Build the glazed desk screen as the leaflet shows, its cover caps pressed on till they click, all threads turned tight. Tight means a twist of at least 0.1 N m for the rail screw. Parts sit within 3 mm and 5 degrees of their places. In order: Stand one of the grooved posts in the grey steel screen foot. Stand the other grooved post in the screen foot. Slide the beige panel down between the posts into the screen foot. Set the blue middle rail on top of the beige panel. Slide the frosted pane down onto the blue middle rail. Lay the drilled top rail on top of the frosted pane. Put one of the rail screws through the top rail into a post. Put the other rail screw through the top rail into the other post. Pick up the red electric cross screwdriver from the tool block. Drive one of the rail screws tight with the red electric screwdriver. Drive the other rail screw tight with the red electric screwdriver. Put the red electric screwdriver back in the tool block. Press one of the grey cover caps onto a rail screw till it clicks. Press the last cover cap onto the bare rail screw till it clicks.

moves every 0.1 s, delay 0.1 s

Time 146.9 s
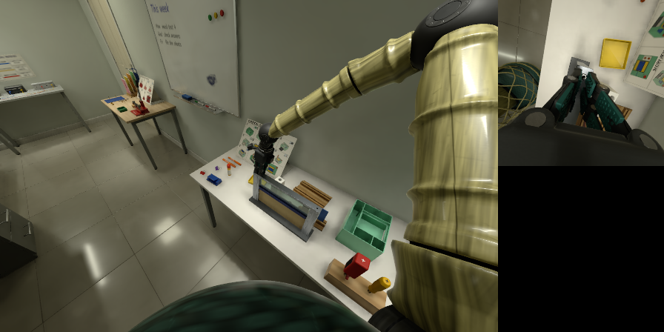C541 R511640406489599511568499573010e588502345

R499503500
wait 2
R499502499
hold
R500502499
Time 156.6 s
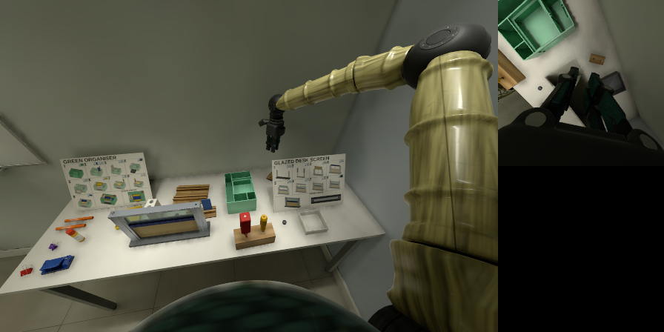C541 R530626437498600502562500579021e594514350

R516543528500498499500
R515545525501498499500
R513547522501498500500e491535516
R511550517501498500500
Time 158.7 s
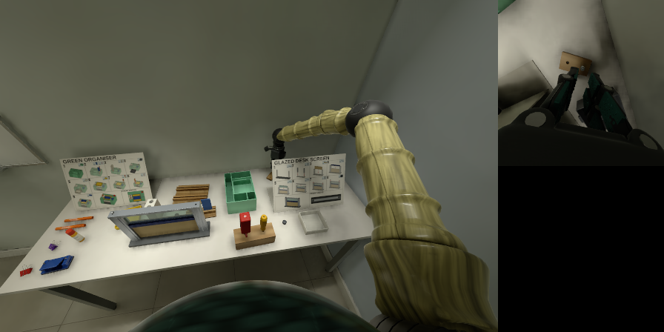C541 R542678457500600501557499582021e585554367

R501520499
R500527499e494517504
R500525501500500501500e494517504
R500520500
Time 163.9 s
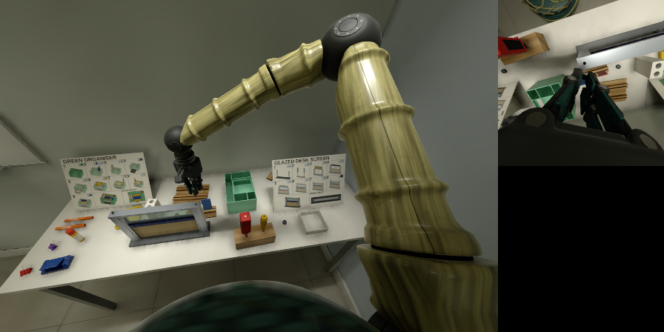C541 R442625362500600501408500539010e548509356

R499504499e499501501
Re501500500
hold
hold
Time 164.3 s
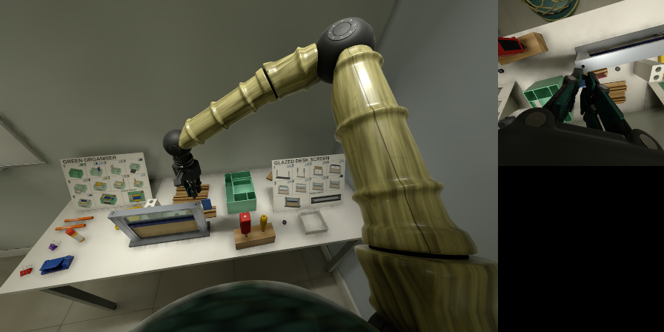C541 R442627362500600501408500538010e546511357

hold
hold
hold
R500510499
R500520499
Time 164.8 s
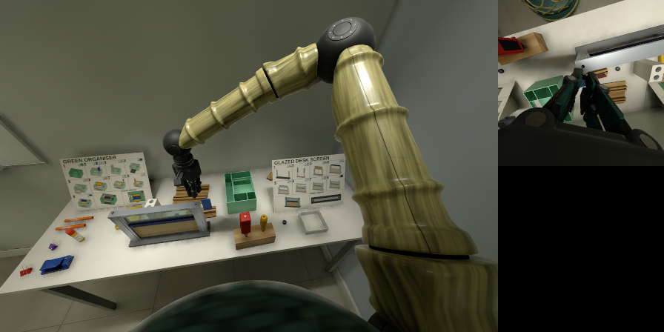C541 R442627362500600501408500538010e546511357

R500522499
R499518500500500501500
R500512499
R500508499
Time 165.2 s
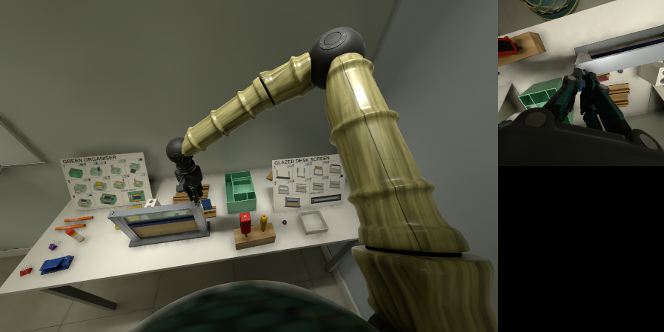C541 R442635362500600500408500538010e544515358

R500504500
hold
hold
hold
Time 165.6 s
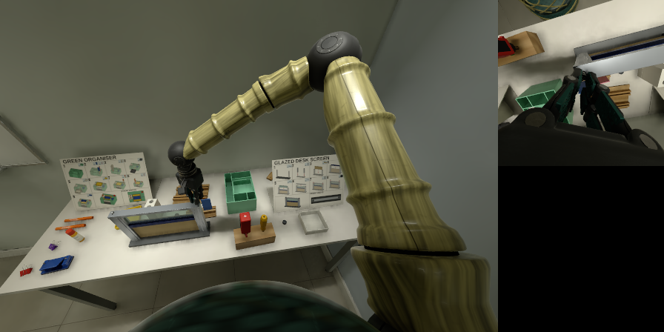C541 R442638362500600500408500538010e543516359

R500503500
R499506501e496501501
R499507501e496502501
R500506500e497502501
Re499501500
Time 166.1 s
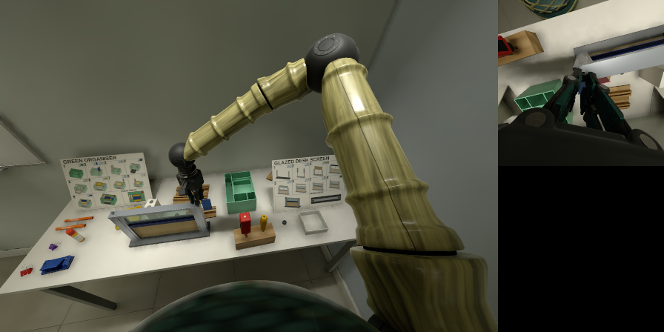C541 R442640362500600500408500538010e542517360

hold
hold
hold
R500501500500500500511
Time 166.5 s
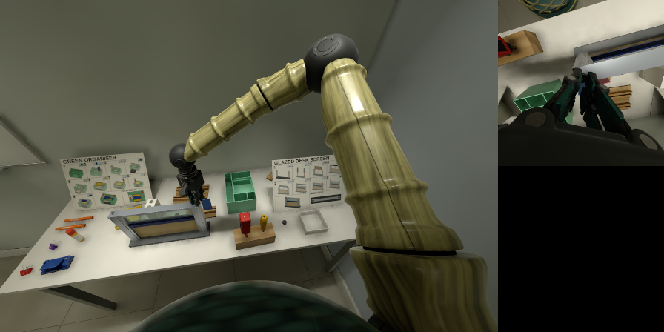C541 R442640362500600500408500538010e542517360

hold
hold
hold
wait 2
R500491499
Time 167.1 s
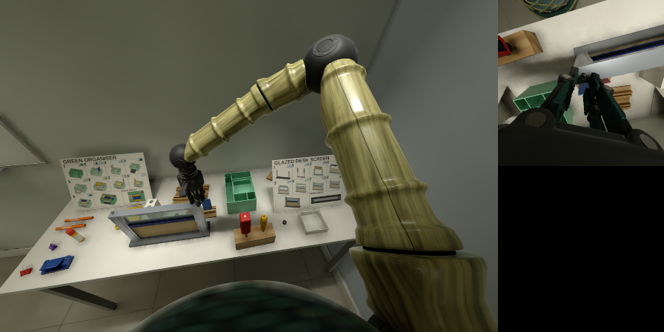C541 R442641362500600500408500538021e542517360

R502481499500499500500
R512475495500496500500
R525475491500492500540
R539481487500489500540
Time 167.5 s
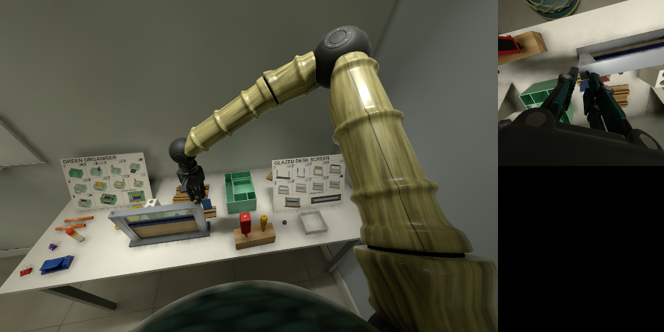C541 R445633360500600500406500534021e546514358

R548488484499486500540
R551495482499484499538e548493492
R552499482500484499500
R552502481500484499500
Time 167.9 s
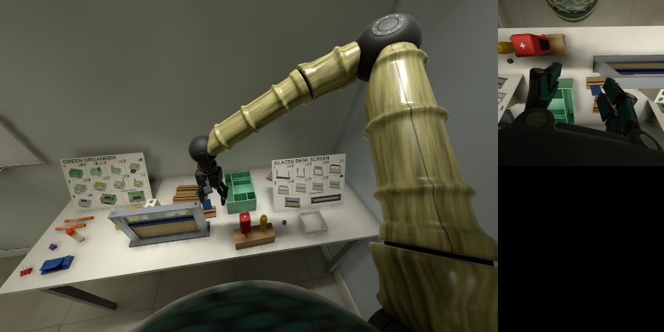C541 R465628353499600500401499514075e565509355

R551504482500484499500
R548507483499485499500
R543509485499487499500
R530511489500491499500
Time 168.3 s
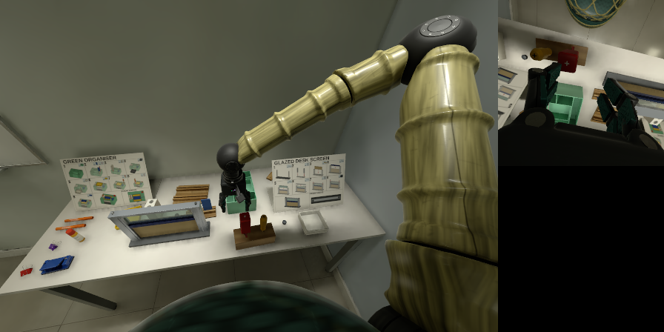C541 R486631346499600500400499491075e586510350

R518512494500495499500
R507508497
R502503499
hold
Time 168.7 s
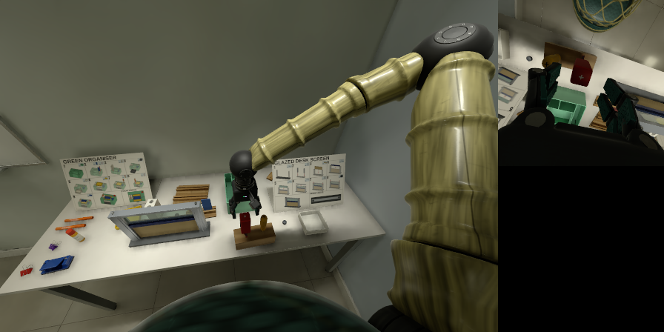C541 R493634343500600500401500484075e595513349

hold
hold
R499500500
hold
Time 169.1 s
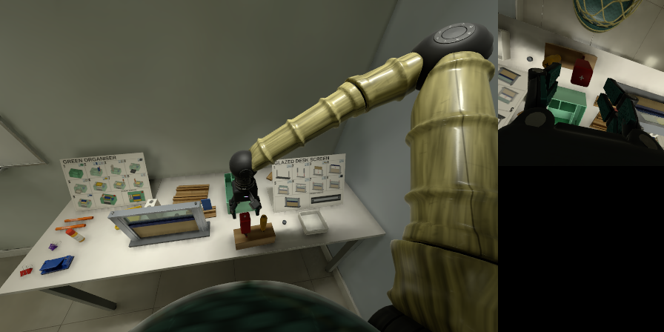C541 R493634343500600500401500484075e594512349

hold
hold
R499511500500499500483
R499523500
R499528500
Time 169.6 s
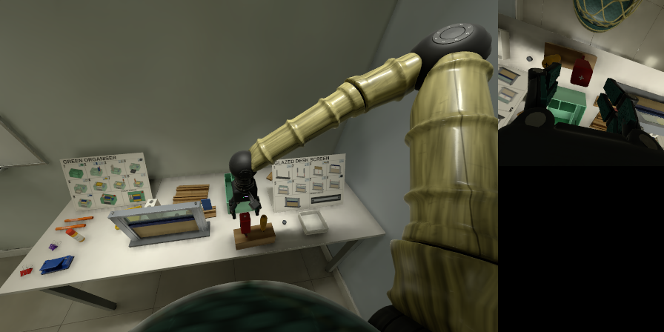C541 R493635343500600500401500484075e593513350

R499525500
R500524499
R500523499
R500521500
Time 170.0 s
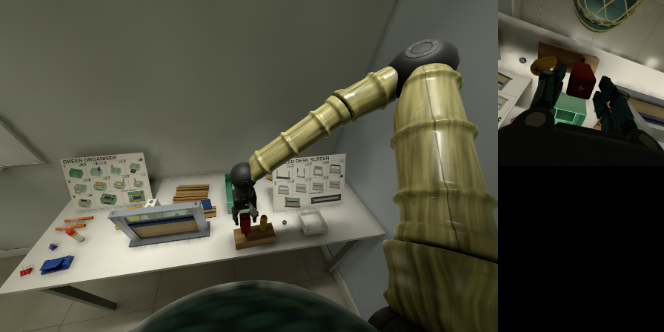C541 R493648343501600500401500484058e589519355

R500516501
R500508500
hold
hold
